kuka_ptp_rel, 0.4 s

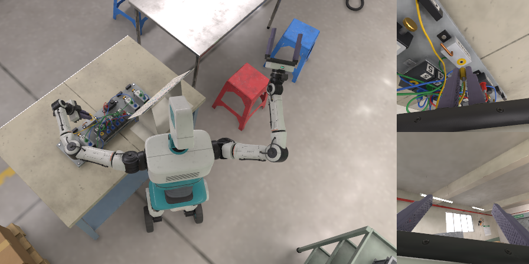R joints 38 144 -17 103 -15 -25 -14, 382 -535 862, 74 -25 62, -13 -96 -23, 128. L joints 66 67 -67 57 111 -83 -93, 508 475 91, 15 -47 -87, 97 22 5, 14. Torso joints 388. Base. Camera -562 187 1995, 41 -18 -90, -19 -98 10

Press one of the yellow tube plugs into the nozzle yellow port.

L: PTP_REL {A1 0.84, A2 -2.78, A3 -2.02, A4 -4.66, A5 0.23, A6 -1.20, A7 -0.84}
L: GRIP(0.0)
